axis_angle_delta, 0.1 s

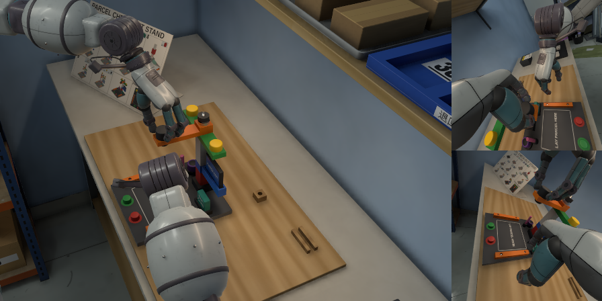R 542 97 147, 0 -1 -100, 58 82 0, 38, tips 21 18 153, 21 98 154, 9 54 93. L 580 249 275, 2 -3 -100, -50 86 -4, 34, tips 21 -30 153, 30 -84 154, 6 -85 154. Base. Camera 268 -699 1057, 35 67 -65, 90 -44 3

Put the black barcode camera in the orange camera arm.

right position: 0.0 0.0 0.0; gripper: 3.8; thumb: 0.0 0.0 0.0; index: 0.0 -0.1 0.0; middle: 0.0 0.0 0.0
left position: 0.0 0.0 0.0; gripper: 4.8; thumb: 0.0 0.8 0.0; index: 0.0 -0.9 0.0; middle: 0.0 -0.9 0.0
base: 0.0 0.0 0.0
